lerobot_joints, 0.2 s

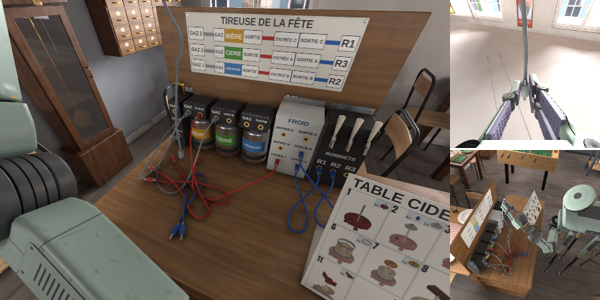R joints -84 106 29 59 -139 -49 32, 633 365 782, 81 -37 45, 42 91 0, 15. Torso joints 602. Base. Camera 235 33 563, 72 30 -63, 38 -92 0
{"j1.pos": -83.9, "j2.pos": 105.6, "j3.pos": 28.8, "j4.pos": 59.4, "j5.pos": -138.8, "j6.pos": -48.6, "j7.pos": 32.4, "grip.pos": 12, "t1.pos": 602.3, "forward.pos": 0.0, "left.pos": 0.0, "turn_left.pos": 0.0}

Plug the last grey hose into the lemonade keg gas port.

{"j1.pos": -83.8, "j2.pos": 105.6, "j3.pos": 28.8, "j4.pos": 59.4, "j5.pos": -138.8, "j6.pos": -48.6, "j7.pos": 32.4, "grip.pos": 0, "t1.pos": 602.4, "forward.pos": 0.2, "left.pos": 0.0, "turn_left.pos": 0.0}
